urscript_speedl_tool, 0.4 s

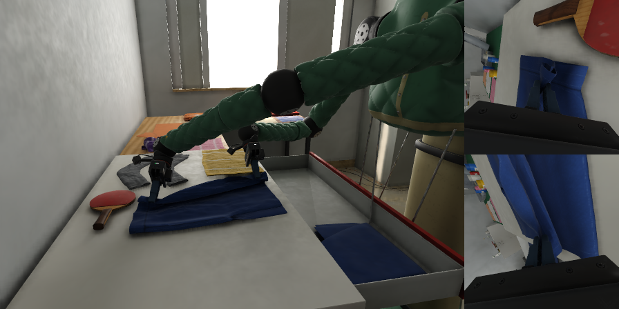R 88 416 984, 12 64 -76, -10 77 64, 4. L -267 425 819, -8 62 -78, -10 77 63, 8. Base. Camera 1285, -1 32 95, 100 2 0

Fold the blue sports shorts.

speedl(in_tool([0.000, -0.147, -0.029, -0.06, 0.00, 0.00]), a=5) # right
rq_move(251) # right
speedl(in_tool([0.002, -0.076, -0.006, -0.07, -0.01, -0.01]), a=5) # left
rq_move(243) # left
set_base([0.000, 0.000, 0.000])
